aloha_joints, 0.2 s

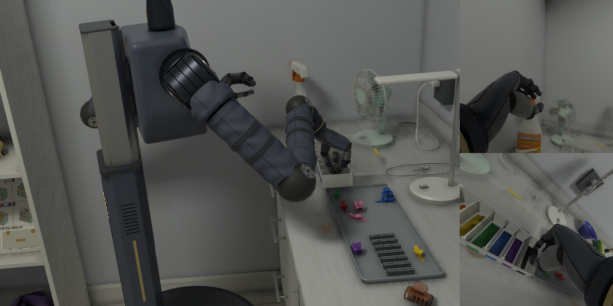R joints 37 29 -59 116 11 -101 77, 488 -113 59, 0 0 -100, 95 -31 0, 4, tips 15 32 124, 16 58 126, 7 44 70, -10 40 63, -21 39 57. L joints -50 20 8 137 24 27 27, 354 242 231, 89 -43 -13, -32 -40 -86, 15, tips 15 -32 124, 21 -62 125, 4 -62 125, -13 -62 121, -28 -64 109. Torso joints 660. Base. Camera -164 -1438 753, 23 89 -39, 96 -28 -8
[-0.872, 0.346, 0.137, 2.394, 0.426, 0.475, 0.468, 0.15, 0.015, -0.032, 0.124, 0.021, -0.062, 0.125, 0.004, -0.062, 0.125, -0.013, -0.062, 0.121, -0.028, -0.064, 0.109, 0.648, 0.503, -1.038, 2.023, 0.184, -1.757, 1.338, 0.04, 0.015, 0.032, 0.124, 0.016, 0.058, 0.126, 0.007, 0.044, 0.070, -0.010, 0.040, 0.063, -0.021, 0.039, 0.057, 0.660, 0.000, 0.000, 0.000]

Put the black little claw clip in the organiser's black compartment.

[-0.872, 0.346, 0.137, 2.394, 0.426, 0.476, 0.468, 0.15, 0.015, -0.032, 0.124, 0.021, -0.062, 0.125, 0.004, -0.062, 0.125, -0.013, -0.062, 0.121, -0.028, -0.064, 0.109, 0.622, 0.505, -1.051, 1.995, 0.157, -1.712, 1.346, 0.00, 0.015, 0.034, 0.124, 0.016, 0.056, 0.125, 0.006, 0.043, 0.071, -0.010, 0.040, 0.063, -0.021, 0.039, 0.057, 0.660, 0.000, 0.000, 0.000]
